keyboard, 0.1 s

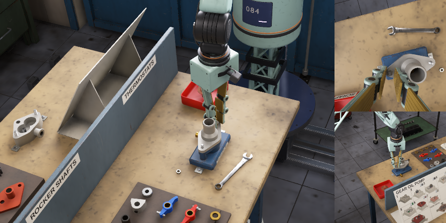R 46 1201 1232, 0 100 0, -75 0 -66, 20. Camera 1296, -6 68 73, 100 9 0

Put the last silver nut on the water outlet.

> r6
